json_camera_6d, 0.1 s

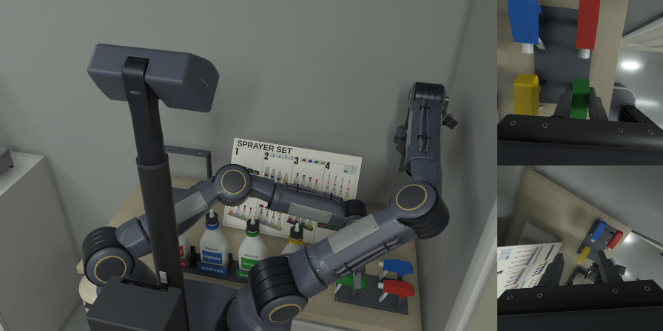R 420 23 1181, 1 82 57, 33 54 -77, 52. L 300 314 1229, 17 84 52, -24 55 -80, 23. Base. Camera 1891, -1 -82 -57
{"right": {"position": [0.420, 0.023, 1.181], "rotation": [0.943, -0.196, 0.268, 0.332, 0.538, -0.775], "gripper": 0.052}, "left": {"position": [0.300, 0.314, 1.229], "rotation": [0.956, -0.009, -0.293, -0.240, 0.550, -0.800], "gripper": 0.023}, "base": [0.000, 0.000, 0.000]}

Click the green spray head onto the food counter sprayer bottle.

{"right": {"position": [0.420, 0.022, 1.181], "rotation": [0.943, -0.196, 0.269, 0.332, 0.538, -0.775], "gripper": 0.052}, "left": {"position": [0.301, 0.308, 1.224], "rotation": [0.956, -0.011, -0.294, -0.240, 0.551, -0.799], "gripper": 0.000}, "base": [0.000, 0.000, 0.000]}
